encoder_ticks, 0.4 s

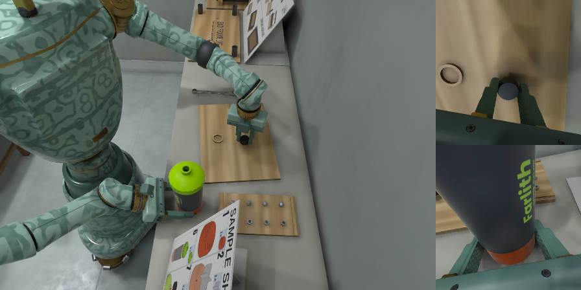R joints 79 38 -110 112 -10 -45 -68, 520 -28 20, 70 61 -37, 65 -76 -1, 69. L joints 61 33 -45 88 108 -137 -167, 544 247 38, 2 0 -100, 97 26 2, 29. Torso joints 303. Base. Camera 791 -320 781, -32 53 -79, 84 55 2
2943,2476,791,3321,1935,1535,1269,69,2745,2423,1536,3046,3274,490,152,29,303,0,0,2048

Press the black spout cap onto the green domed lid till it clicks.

2947,2474,788,3319,1943,1539,1267,59,2903,2391,1413,3067,3449,430,338,19,303,0,0,2048
